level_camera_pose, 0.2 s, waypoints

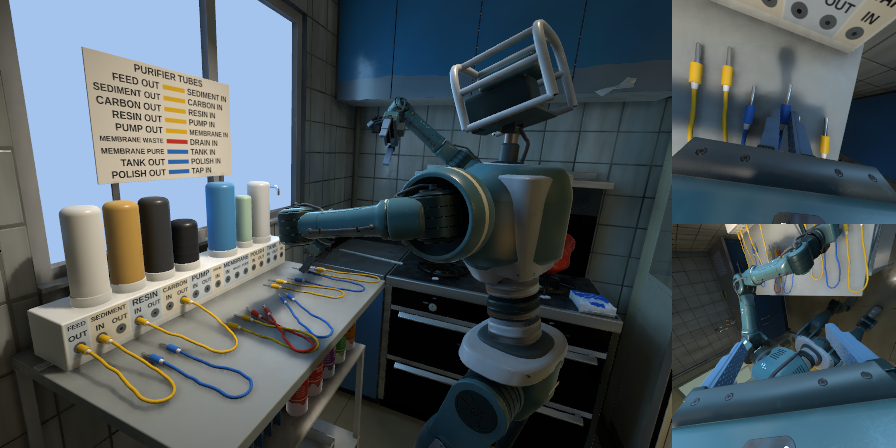R 159 -7 1117, -28 69 -67, 23 72 65, 110. L -91 398 1077, -46 86 21, 37 -3 93, 12. Base. Camera 431, 1 22 98, 100 -4 0
R540498529472569433523572565110 L477599519454586521537497593012 B500500500

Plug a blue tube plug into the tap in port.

R540498529472570434523572566110 L475597527459585532539485591000 B501500500
